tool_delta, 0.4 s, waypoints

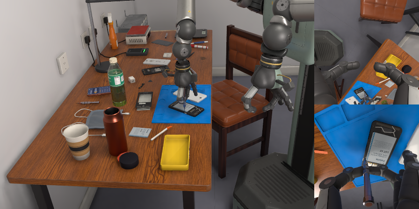R 61 710 1258, 1 100 0, 40 0 92, 5, tips 0 -13 129, 23 81 144, 0 10 130, -23 81 144. L 266 553 884, -17 98 -8, -91 -18 -37, 26, tips 0 23 129, 23 -102 129, 0 -21 131, -23 -102 129. Base. Camera 770, -4 49 87, 100 8 0

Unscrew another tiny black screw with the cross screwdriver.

R503500501498499393495t500521484i500501500m500467467r500501500 L500500500500500500501t500501500i500500500m500500500 B500500500
